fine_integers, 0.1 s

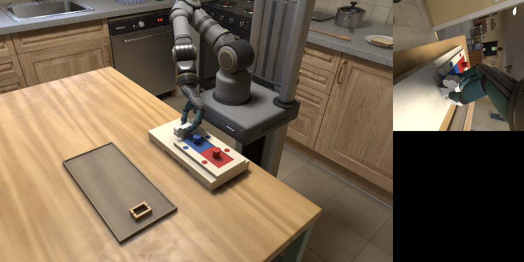R 379 126 71, 51 4 -86, -6 100 2, 14, tips 13 25 105, 18 53 105, 3 52 106. Base. Camera 846 709 565, -54 -63 -56, -77 64 2
37881,12560,7077,-692,25986,431,1448,1303,2524,10462,1779,5253,10515,317,5211,10574,0,0,0

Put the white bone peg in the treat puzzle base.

37936,12540,6896,-696,25982,422,1734,1303,2380,10458,1778,5378,10501,317,5468,10573,7,-1,3
